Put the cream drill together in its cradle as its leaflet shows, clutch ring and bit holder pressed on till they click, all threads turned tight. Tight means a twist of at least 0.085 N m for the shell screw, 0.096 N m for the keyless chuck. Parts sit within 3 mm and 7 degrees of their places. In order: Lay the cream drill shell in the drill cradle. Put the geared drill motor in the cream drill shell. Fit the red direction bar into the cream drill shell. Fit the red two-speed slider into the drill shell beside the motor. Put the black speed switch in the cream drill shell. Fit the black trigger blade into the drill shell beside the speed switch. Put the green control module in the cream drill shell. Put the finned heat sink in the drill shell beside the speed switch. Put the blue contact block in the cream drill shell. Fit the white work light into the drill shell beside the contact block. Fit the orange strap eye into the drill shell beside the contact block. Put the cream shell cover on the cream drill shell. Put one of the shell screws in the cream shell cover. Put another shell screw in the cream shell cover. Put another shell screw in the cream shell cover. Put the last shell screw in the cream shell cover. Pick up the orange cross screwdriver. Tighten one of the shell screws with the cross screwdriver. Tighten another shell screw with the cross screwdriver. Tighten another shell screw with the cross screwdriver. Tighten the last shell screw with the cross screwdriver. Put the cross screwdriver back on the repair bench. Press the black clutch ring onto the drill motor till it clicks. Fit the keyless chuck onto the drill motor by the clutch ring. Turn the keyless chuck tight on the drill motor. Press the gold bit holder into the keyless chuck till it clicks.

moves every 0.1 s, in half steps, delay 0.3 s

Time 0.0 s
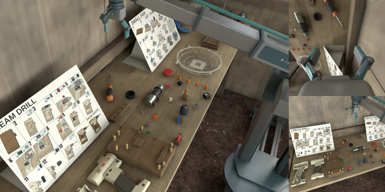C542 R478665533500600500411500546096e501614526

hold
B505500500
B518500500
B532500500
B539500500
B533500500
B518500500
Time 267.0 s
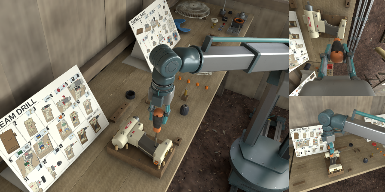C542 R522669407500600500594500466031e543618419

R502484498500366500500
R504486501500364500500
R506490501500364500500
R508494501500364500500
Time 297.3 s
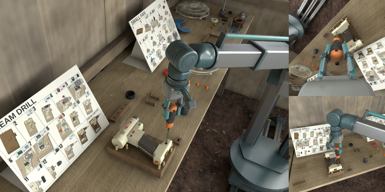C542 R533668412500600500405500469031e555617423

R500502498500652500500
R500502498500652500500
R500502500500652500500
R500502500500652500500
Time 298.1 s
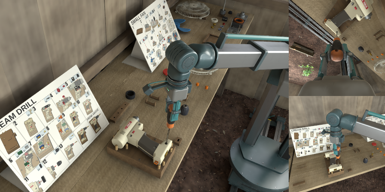C542 R533668412500600500479500598031e554617423

R500502500500652500500
R500502500500652500500
R500502500500652500500
R500502500500652500500
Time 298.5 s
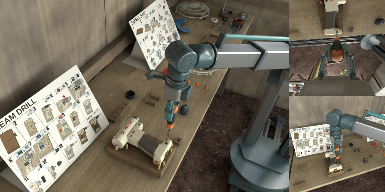C542 R533668412500600500558500581031e554617423

R500502500500652500500
R500502500500652500500
R500502500500652500500
R500502502500646500500
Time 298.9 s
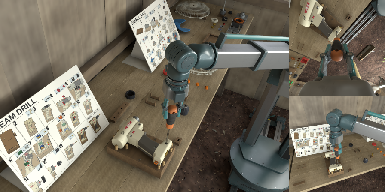C542 R533668412500600500599500511031e554618423

R500502502500608500500
R498502502500564500500
R498502500
hold
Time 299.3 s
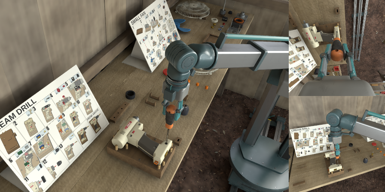C542 R533668412500600500577500436032e554618423

hold
hold
R500496500500502500500
R500492500500498500500
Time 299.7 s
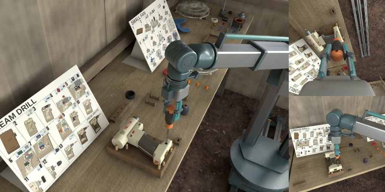C542 R533668412500600500566500425032e554618423

R500490500500492500500
R500490500500480500500
R500494500500440500500
R500498500500396500500
R500500500500362500500
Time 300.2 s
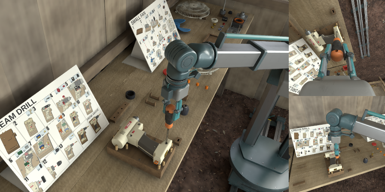C542 R532667412500600500567500426032e554617423

R500500500500348500500
R500500498500344500500
R500500498500342500500
R502500500500342500500
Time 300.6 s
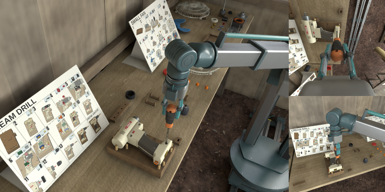C542 R533667412500600500596500472032e554617423

R502498500500340500500
R502498500500340500500
R500498500500340500500
R500500500500340500500
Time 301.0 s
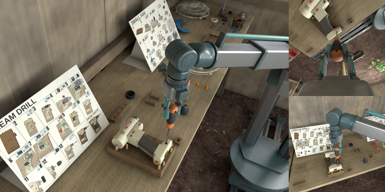C542 R533667412500600500589500546032e554617423

R500500500500342500500
R500500500500342500500
R500500500500340500500
R500500500500340500500
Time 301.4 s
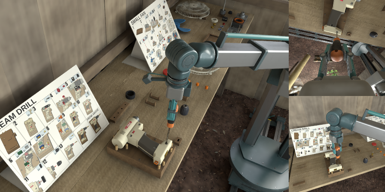C542 R533667412500600500510500600032e554616423

R500500502500340500500
R500500502500340500500
R500498502500340500500
R500498500502340500500
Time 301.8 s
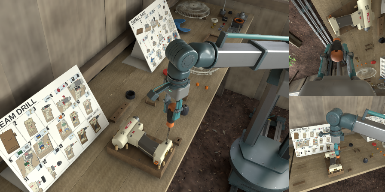C542 R533667412500600500430500571032e554617423

R500498500502342500500
R500500500500342500500
R500500500500348500500
R500506500500388500500
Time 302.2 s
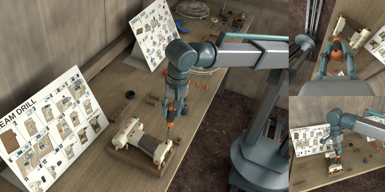C542 R533667412500600500400500491032e554617423

R500510500
R500510500500476500500
R500506500500502500500
R500502500500548500500
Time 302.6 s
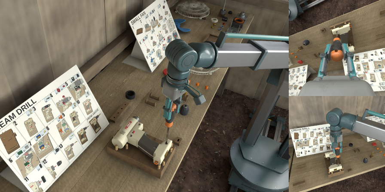C542 R533667412500600500434500425032e554617423

R500502500500596500500
R500502500500634500500
R500502500500652500500
R500502500500664500490
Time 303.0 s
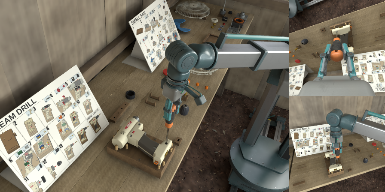C542 R533668412500600500434500425032e554618423

R500502500500666500466
R502502500500666500500
R500502500500664500500
R500502498500664500500
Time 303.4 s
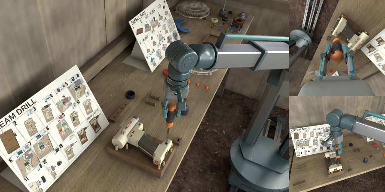C542 R533668412500600500400500501033e554618423

R500502498500664500500
R498502498500664500500
R498502500500664500500
R498504500500664500500
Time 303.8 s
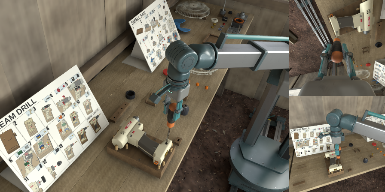C542 R533668412500600500438500578030e554618423

R500502500500664500500
R500502500500666500500
R500502500500664500500
R498504500500664500500
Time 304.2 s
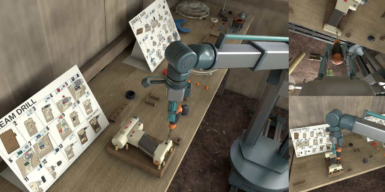C542 R533668412500600500509500600031e554618423

R500502500500654502500
R500500500500612502500
hold
hold
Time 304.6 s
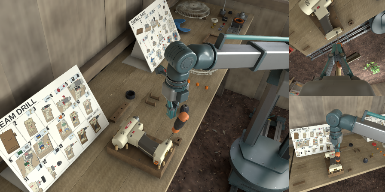C542 R533669412501600500589499545000e554618423

hold
hold
hold
R500492500
